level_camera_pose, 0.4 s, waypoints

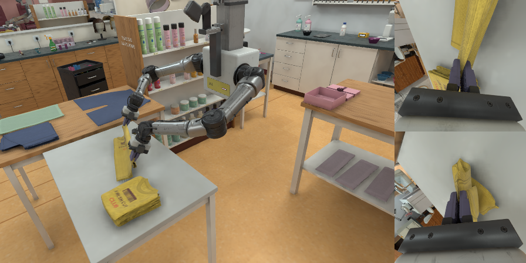R -484 722 1361, -52 84 -18, 79 55 28, 4. L -355 722 1001, -52 84 -18, 79 55 29, 6. Base. Camera 831, -3 51 86, 100 5 0
R379680590448584482579555528004 L411681500448584482579555529006 B500500500

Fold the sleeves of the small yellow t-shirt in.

R381685591446582481577557528001 L414686501448583482578555528007
